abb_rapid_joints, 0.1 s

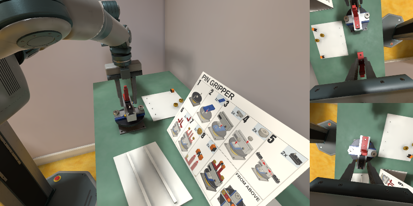R joints 112 1 -110 95 -69 70 157, 530 107 150, 0 0 -100, 94 33 0, 44. L joints 119 65 -106 128 105 -90 -8, 453 334 214, 0 0 -100, -94 -34 0, 21. Torso joints 673. Base. Camera 666 -472 519, -4 84 -55, 100 2 -3
T_ROB_R: MoveAbsJ [111.8,0.6,-110.2,94.6,-68.9,69.6,156.8], vmax, fine, tool0;
T_ROB_R: g_MoveTo 44.4;
T_ROB_L: MoveAbsJ [118.8,64.7,-106.0,128.0,105.4,-90.5,-8.4], vmax, fine, tool0;
T_ROB_L: g_MoveTo 21.4;
Set_torso [672.7];
Set_base [0.0,0.0,0.0];

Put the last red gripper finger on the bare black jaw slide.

T_ROB_R: MoveAbsJ [114.1,4.6,-109.3,98.0,-67.3,70.9,156.7], vmax, fine, tool0;
T_ROB_L: MoveAbsJ [122.5,58.9,-104.1,124.7,111.1,-92.2,-6.0], vmax, fine, tool0;
T_ROB_L: g_MoveTo 0.4;
Set_base [0.0,-0.1,0.0];
